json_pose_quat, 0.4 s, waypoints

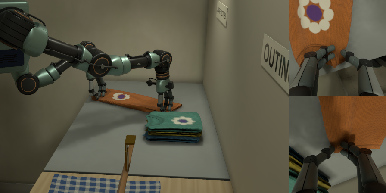R 694 -116 27, 13 0 -99, 82 56 10, 13, tips 0 -16 145, 12 14 146, -12 14 146. L 490 182 26, 19 -12 -97, -82 -56 -9, 13, tips 0 16 145, 12 -15 147, -12 -14 146. Base. Camera -94 -1484 628, 42 85 -33, 90 -44 2
{"right": {"position": [0.694, -0.116, 0.027], "rotation": [0.057, 0.466, 0.883, 0.029], "gripper": 0.013, "thumb": [0.000, -0.016, 0.145], "index": [0.012, 0.014, 0.146], "middle": [-0.012, 0.014, 0.146]}, "left": {"position": [0.490, 0.182, 0.026], "rotation": [0.009, 0.877, -0.466, 0.113], "gripper": 0.013, "thumb": [0.000, 0.016, 0.145], "index": [0.012, -0.015, 0.147], "middle": [-0.012, -0.014, 0.146]}, "base": [0.000, 0.000, 0.000]}

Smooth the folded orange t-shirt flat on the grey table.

{"right": {"position": [0.695, -0.117, 0.021], "middle": [-0.012, 0.015, 0.146]}, "left": {"position": [0.491, 0.182, 0.023], "gripper": 0.014, "index": [0.012, -0.014, 0.147], "middle": [-0.012, -0.015, 0.147]}}
